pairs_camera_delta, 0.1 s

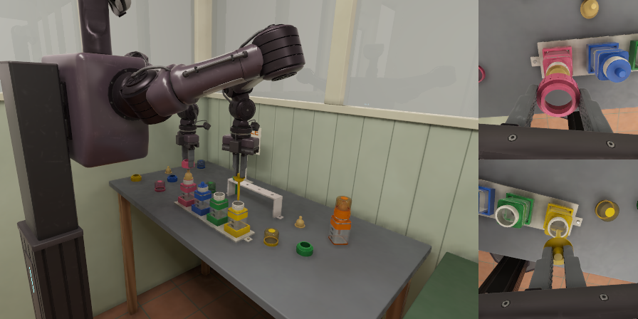R 0 44 929, -4 96 27, 88 16 -44, 13. L -207 12 1147, -5 96 27, 55 25 -80, 49. Base. Camera 518, 4 -96 -27

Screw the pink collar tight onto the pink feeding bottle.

R: position x=-1 y=+0 z=-1 grip=-4 | L: position x=+1 y=+4 z=+3 rotation rx=+0.0 ry=-0.3 rz=-0.1 grip=-8 | base forward=+0 left=+0 turn_left=+0.0
